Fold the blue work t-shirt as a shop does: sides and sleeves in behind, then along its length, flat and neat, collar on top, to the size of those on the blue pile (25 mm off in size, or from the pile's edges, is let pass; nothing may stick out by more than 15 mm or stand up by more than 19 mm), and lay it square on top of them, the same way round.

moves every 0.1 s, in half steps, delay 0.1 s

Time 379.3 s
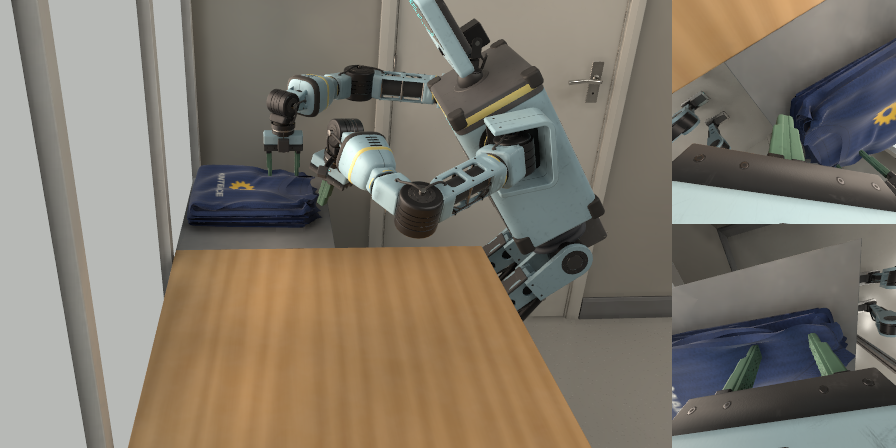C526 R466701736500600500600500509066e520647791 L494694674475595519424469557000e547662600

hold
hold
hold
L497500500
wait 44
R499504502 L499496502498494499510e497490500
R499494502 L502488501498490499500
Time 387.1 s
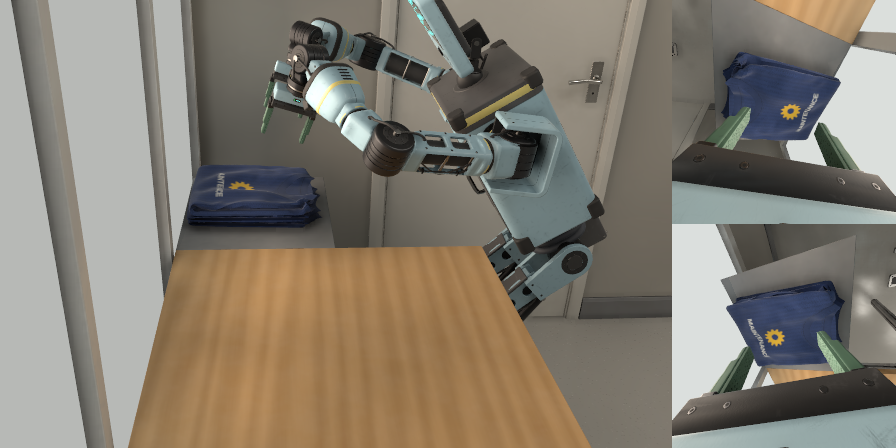C526 R465653738471594482595530504089e527626805 L468652684468594512406470486090e532638627

hold
hold
hold
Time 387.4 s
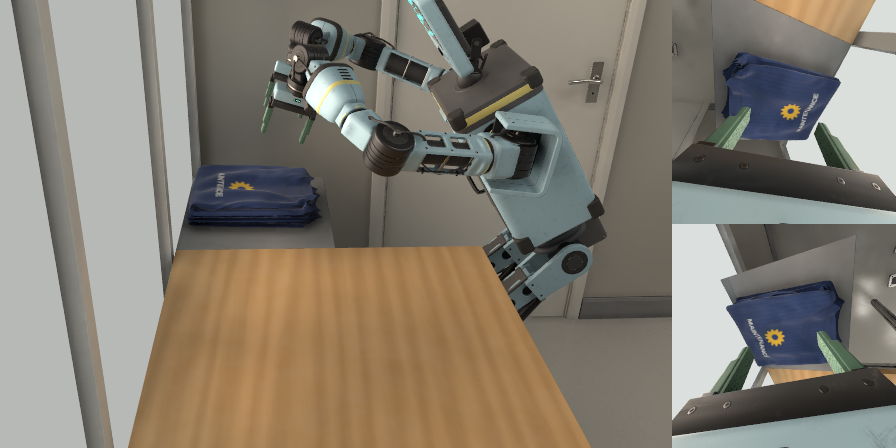C526 R465653738471594482595530504089e527626805 L468652684468594512406470486090e532638627

done
